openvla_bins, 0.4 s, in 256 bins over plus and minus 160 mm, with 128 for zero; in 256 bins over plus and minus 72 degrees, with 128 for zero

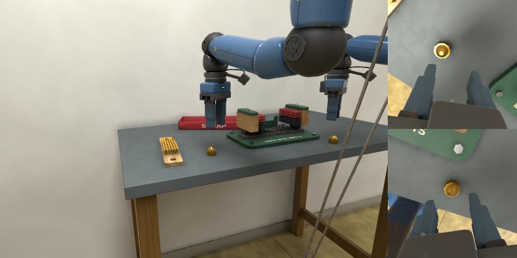R 469 -45 805, 3 97 24, 63 -21 75, 42. L 67 -20 735, 2 97 25, 64 -20 74, 42. Base. Camera 1083, -3 -97 -25

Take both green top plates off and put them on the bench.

102 86 156 129 154 135 141 172 84 162 129 155 134 137 128 128 128
